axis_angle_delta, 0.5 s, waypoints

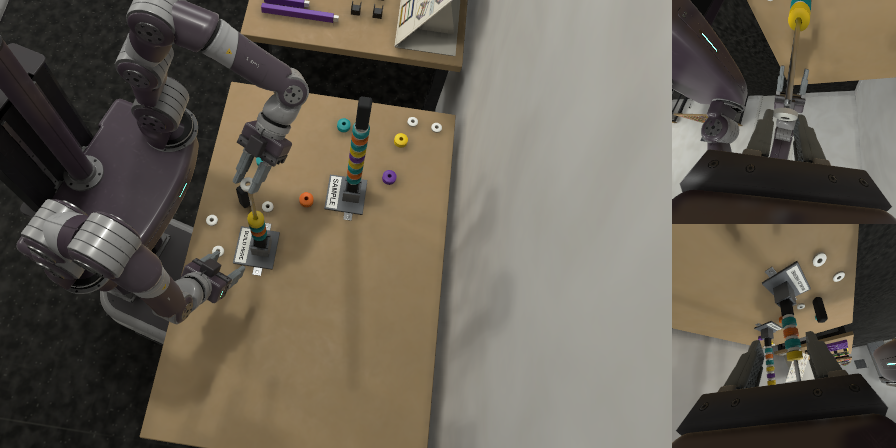R 323 -45 223, 8 70 -71, -99 12 0, 60. L 328 88 418, -15 -70 -70, 98 -20 0, 30. Base. Camera 682 -371 1568, -12 36 -93, 92 40 4

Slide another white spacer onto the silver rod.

left position: 0.0 0.0 -11.8; rotation: 0.64 -0.77 0.08 0.2; gripper: 2.0
base: 0.0 0.0 0.0
